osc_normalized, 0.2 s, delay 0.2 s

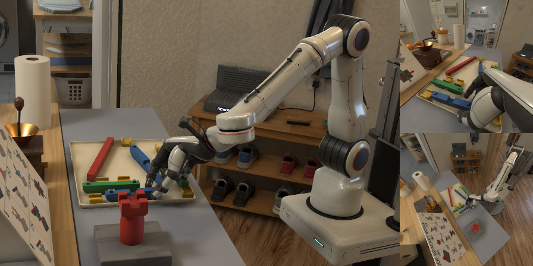R 632 -39 37, 53 -5 -85, -9 -100 0, 21, tips 21 36 176, 22 96 178, 9 61 105, -14 57 94, -30 56 85. Base. Camera 1127 1222 709, -41 -84 -35, -91 41 7

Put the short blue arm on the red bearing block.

[0.000, 0.000, 0.000, 0.000, 0.000, 0.000, 1.00, 0.000, 0.004, -0.003, 0.002, -0.019, 0.001, 0.000, 0.000, 0.000, 0.000, 0.000, 0.000, 0.000, 0.000, 0.000, 0.000, 0.000, 0.000]
